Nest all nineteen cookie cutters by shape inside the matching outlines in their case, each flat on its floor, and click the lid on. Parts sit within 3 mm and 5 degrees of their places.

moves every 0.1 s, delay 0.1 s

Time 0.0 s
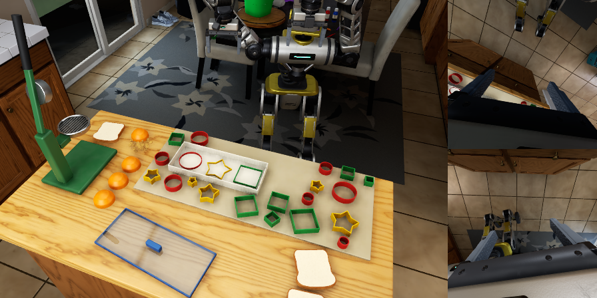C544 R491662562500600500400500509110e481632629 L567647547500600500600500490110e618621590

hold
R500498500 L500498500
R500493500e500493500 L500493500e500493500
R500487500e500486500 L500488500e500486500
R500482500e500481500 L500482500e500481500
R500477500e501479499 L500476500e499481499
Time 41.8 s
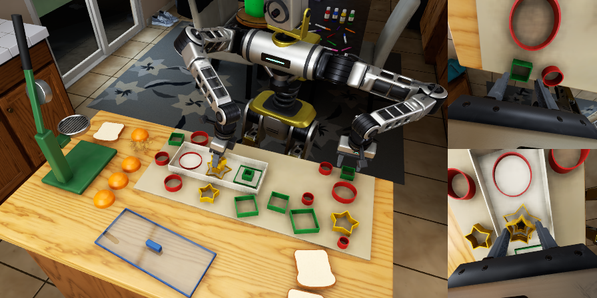C544 R486709455484599506535500594053e463626510 L600712448506599516406500535054e660658475

R500503500 L500502500
hold
hold
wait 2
R499502501 L500501499
R499503501500499500500 L500502498
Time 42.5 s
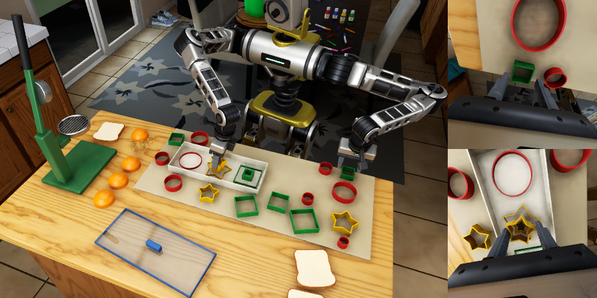C544 R486711455484599506535500594053e463627510 L601713448506598516406500535054e660658475

R499505500 L500504498
R499507500 L500505499
R500509500 L501507500
R501510500 L501508500
R501509500 L500507501
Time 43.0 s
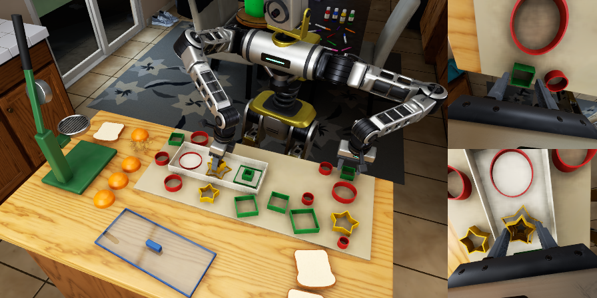C544 R485714456484599506534500594053e463628509 L601716448506598516406500535054e660658475

R500508500 L500506500e500495499
R500507499 L500504500e500495499
R500505499 L500503500e500496499
R500503500
hold
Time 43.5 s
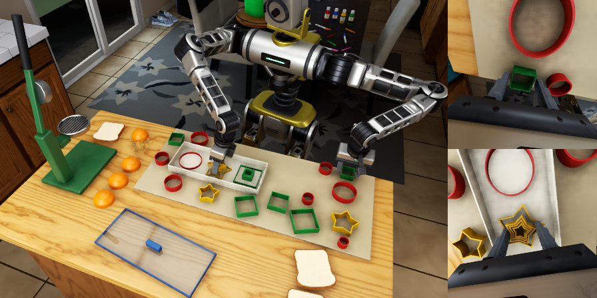C544 R485718455484599506534499594053e463630508 L601719448506598516406500535054e660656475

hold
R500501500500500500510 L500500500500500500479
R500501500500500500507
hold
hold
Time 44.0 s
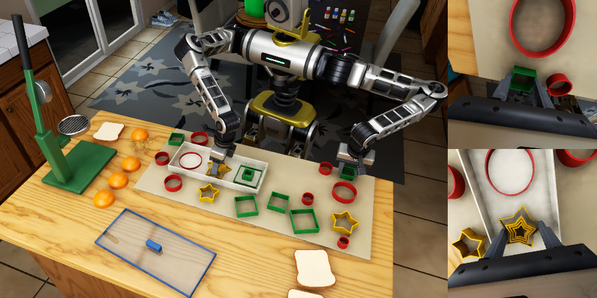C544 R485718455484598506534500594063e463631508 L601719448506598516406500535043e660656475

R500496500 L500497500
R500490500 L500491500
R500483500 L500485500
R500477501 L500479500
R498480502500502500500e500486506 L496480500
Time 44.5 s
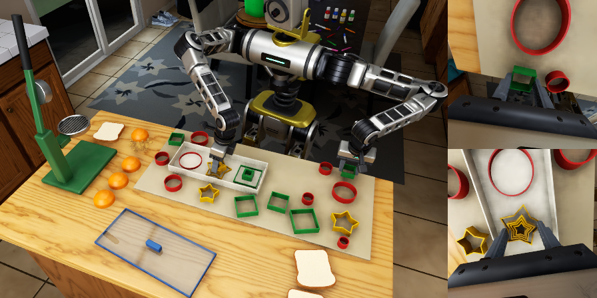C544 R485714455484599506534500594060e463628509 L601715448506598516406500535043e660656475

R496490504500506499500 L490485500
R493498507500511499500 L481490500
R488500511499515499500 L470494499
R484500516499518498503 L461497499
R480500519499519497500 L453499499
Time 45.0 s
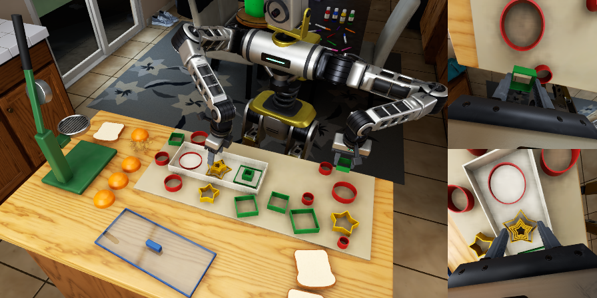C544 R483709458486599507545500589060e460624513 L595708448506598516406500535043e655652467

R478500520498519498500 L448500498
R478500520498519499500e478498522 L447500498e455478463
R479500520499519498500e477502523 L448500499
R479500521499519498500e477503525 L448499498
R478500520498519499500e477506526 L448500498
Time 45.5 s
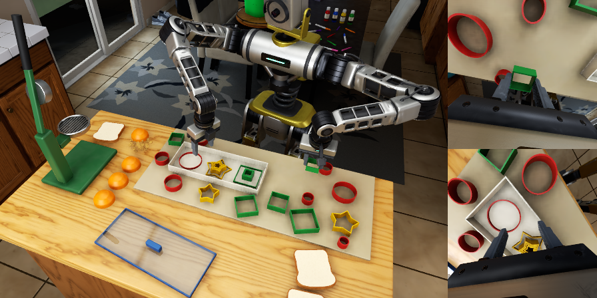C544 R471709469493599508576500565063e448622524 L565707447507598516406501535043e632641446

R479500520498519499500e478508527 L448500499
R479501520498519499500e479511528 L447500499
R478501520498519499500e481509530 L448500498
R478500520498518499500e485505529 L449500498
R479499519498518500500e486507529 L451500498
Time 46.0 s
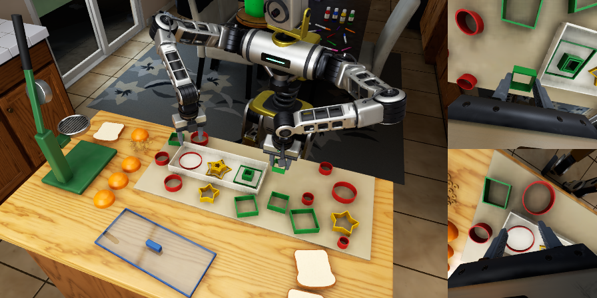C544 R459709481498600506595500533063e436627540 L536707446507598517406500535043e603637437

R479500519498519500500e487510530 L457501498
R479501519498519500500e489510529 L465501499
R482502516498518500500e490513527 L475502499
R485505513498516500500e493512520 L484503499
R489508510499513500500e496508513 L491504499
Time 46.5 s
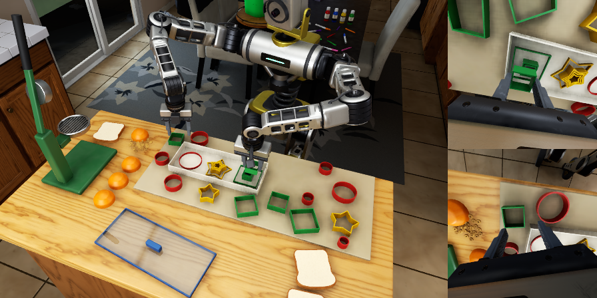C544 R447709491500600501600500498063e429632556 L515708446507598517406500535043e582638437

R493510506499509500500 L496504499
R496510504 L500504500
R498507502500501500500 L501504500
R500503500 L501503500
hold
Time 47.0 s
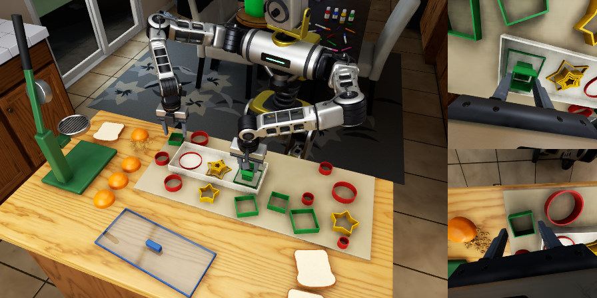C544 R444714494500600500599500483063e428635561 L512710445506598516406500535043e579639437

L500501500
hold
hold
hold
R500501500 L500501500
R500502500 L499502500
